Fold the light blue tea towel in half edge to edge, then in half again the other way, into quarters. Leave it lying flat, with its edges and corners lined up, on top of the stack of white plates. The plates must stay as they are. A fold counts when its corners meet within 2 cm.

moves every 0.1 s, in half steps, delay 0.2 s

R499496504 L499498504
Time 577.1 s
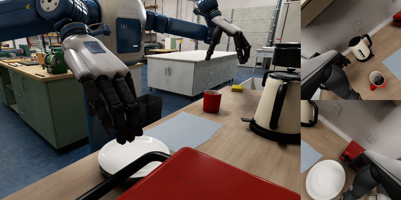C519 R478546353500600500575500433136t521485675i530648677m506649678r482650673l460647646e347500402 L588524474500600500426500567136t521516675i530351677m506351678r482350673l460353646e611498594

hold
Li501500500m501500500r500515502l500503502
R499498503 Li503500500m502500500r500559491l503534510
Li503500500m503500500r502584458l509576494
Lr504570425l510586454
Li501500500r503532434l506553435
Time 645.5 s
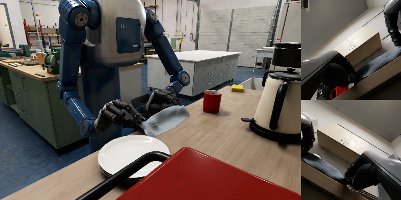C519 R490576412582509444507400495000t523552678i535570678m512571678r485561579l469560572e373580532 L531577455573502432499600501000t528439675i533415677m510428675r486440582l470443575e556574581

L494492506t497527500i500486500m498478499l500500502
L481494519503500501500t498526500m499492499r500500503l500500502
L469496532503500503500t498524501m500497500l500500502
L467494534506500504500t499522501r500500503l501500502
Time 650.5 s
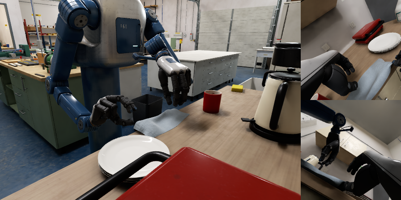C519 R481574420580507440506400496036t521538677i533596678m509595678r486557594l470555584e358572533 L525562432511597479453524585035t522462677i533405678m509405678r486443594l470444585e556568553

hold
L499498503
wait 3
R500500506t500497500i500503500m500503500e497500497 L487502492504514501500
R499502509500502500500t500493500i500506500m500507500e492498494 L476510479510528503500
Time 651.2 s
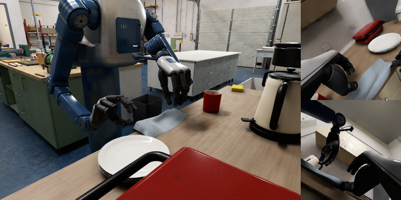C519 R481574420580507440506400496036t521538677i533596678m509595678r486557594l470555584e358573533 L525562432511597478453525585035t522462677i533405678m509405678r486443594l470444585e556568553

R498506511i500506500e490496495 L471514470510534505500
R498506511e490496495 L471514470510536505500
R498506513500502500500e490496495 L469514471510536505500
R498504513e489496493 L471516470510534505500
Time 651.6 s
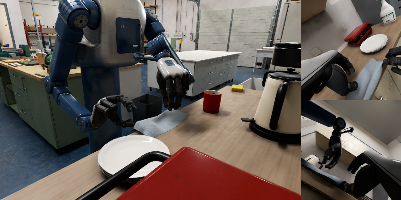C519 R481576422579507439506400496050t521531677i533602678m509602678r486557594l470555584e356572533 L518566425505599485476515596035t522462677i533405678m509405678r486443594l470444585e559564549

R498504513e492498494 L472520474510532503500
R498506513500502500500e492498494 L478522478508528504500
R498506513e491498492 L482526485508522504500
R498506513e491496492 L490526491507516502500
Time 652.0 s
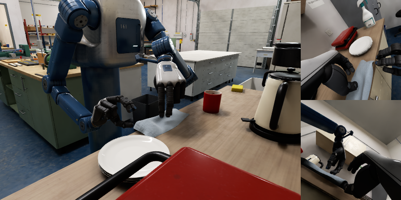C519 R480578424578507438506400495050t521531677i533602678m509602678r486557594l470555584e353571532 L512571420501600493498507600035t522462677i533405678m509405678r486443594l470444585e561560544

R498506513498502501500e493496492 L494530496504510501500
R498506513e491496492 L497532497504504501500
R498506513500502500500e490498491 L498532501504502501500
R499506511e490498491 L498526501503504501500
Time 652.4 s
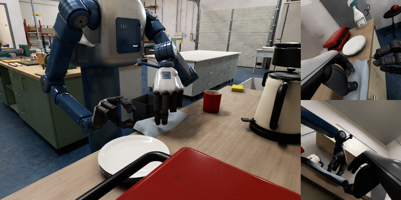C519 R480579426577507437506400496050t521531677i533602678m509602678r486557594l470555584e351569531 L511577419500600497504503600035t522462677i533405678m509405678r486443594l470444585e560559542

R499504511e492498488 L498516505500506500500
R499502509e491498486 L494510508500506500500i500499500
R500502506500502500500e489500487 L488510515500508500500
R499502504e491500486 L482510521500510500500t500501500
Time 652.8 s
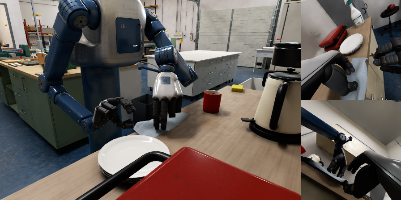C519 R480580428577507436505400496050t521531677i533602678m509602678r486557594l470555584e349569530 L510580419500600499507501600035t521461677i533406678m509405678r486443594l470444585e560559543

L485508518500508500500t501502500i501499500
R499498504 Lt502503500
Lt502504500
hold
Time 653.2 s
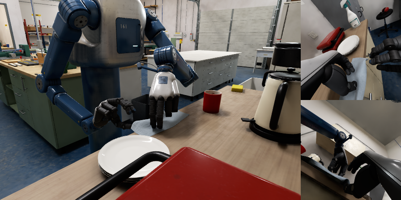C519 R479581428576507436505400495050t521531677i533602678m509602678r486557594l470555584e348568528 L508580421500600498512502599034t520460676i534405678m509405678r486443594l470444585e561560544

R504498499t500504500i500498500m500498500 Lt502504501
R521500482500502500500t500507500i500494500m500495500e505514466 Lt502504501
R537504466501504502500m500495500e509524440 Lt501501500m500501499r500500499
R538504464501504504500t500505500i500494500m500495500e511524441 L499508504t501496500i500502500m500503499r500499497l501500497
R529502473501504502500t500504500i500494500m500495500e516518467 Lt501493499i499504499m500505499r500500496l501499496
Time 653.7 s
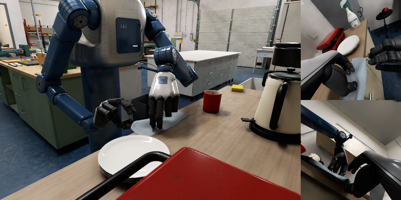C519 R482581426576507435505400495042t521536677i533598678m509599678r486557594l470555584e349571522 L508580421500600498512502599035t521461676i534405678m509405678r486443594l470444585e561560544

R514498487501504502500t500504500i500494500m500495500 Lt501491498i499504499r500500496
R506496498t500504500i500494500m500494500 Lt501493499r500500496l501499496
R503492501500502500500t500504500i500494500m500494500e502502499 Lt500499500r499500496
R503490501t500504500i500494500m500494500e499502492 Lt500503501i500500501m500499501r499500496l500499497
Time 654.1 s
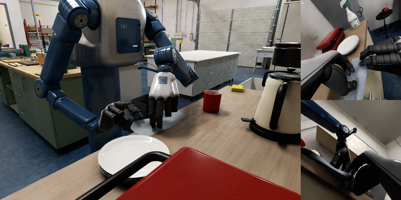C519 R487582420574509433507400494030t521541677i533591678m509593678r486557594l470555584e351573518 L508580421500600498512502599025t522455675i533408677m509410677r486443590l470443581e561560544

R504490499500502500500t500505500i500494500m500494500e499502492 Lr500499496l500500497
R504492499t500505500i500494500m500494500 Lt500504501r500498498l500500498
R504492499t500505500i500493500m500494500 Lr500498500l500500501
R504492499t500506499i500492499m500494499 Lr499499503l500501503
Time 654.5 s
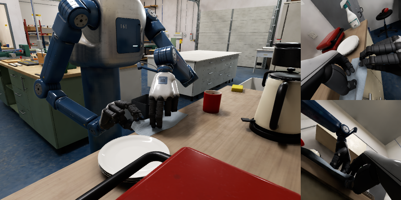C519 R488580420573509432506400494017t522545677i534584679m509584678r486557594l470555584e351573517 L508580421499600498512502599026t522456675i533408677m509409677r486442584l470443576e561560544

Rt500507500i500491499m500494500 Lt499503501r500500504l501501503
Rt500503499i499495499m500495500 Lr500501504l501501503
R501496502m500495500
Rm500494499 Lr500501502l500500502
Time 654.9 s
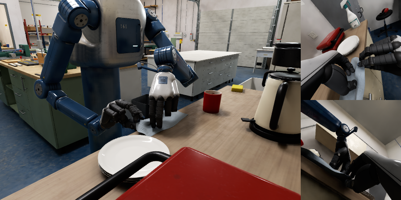C519 R489580419573509432507400494012t521546678i535581680m509578678r486557594l470555584e351574517 L508580421499600498512502599027t522457676i533408677m509409677r486442588l470444579e561560544

Rm500494500 Lr500500502
Rt501506499i499494499m500499500 Ll501500502
Rt502518495i498489496m499496497r500500498l500501498
Rt503530491i497483494m499490494r500500496l501500496 Lr500500501
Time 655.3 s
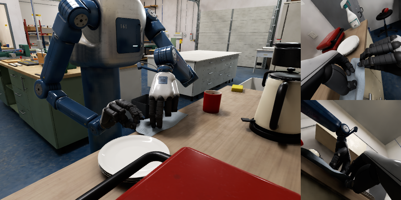C519 R489579419573509432506400494010t521544677i534580680m509572679r486557594l470555584e352574517 L508580421499600498512502599027t522457676i533408677m509409677r486442591l470444582e561560544

Rt504538486i495478491m499486492r500500496l501501496
Rr500500496l501501496
Rr500500496l501501496
Rr500501496
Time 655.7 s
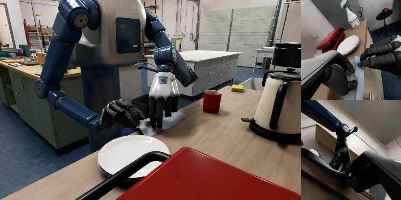C519 R489579419573509432506400494003t518550676i536579679m510570677r486557590l470556580e352574517 L508580421499600498512502599027t522457676i533408677m509409678r486442592l470444583e561560544

Rt506534487m497487493r500501496l500501497
Rr500501496l500501497
R498500505i495481493r500501496l500501497 L500508506
R491502510m499486493r499501496l500501497 L497508510
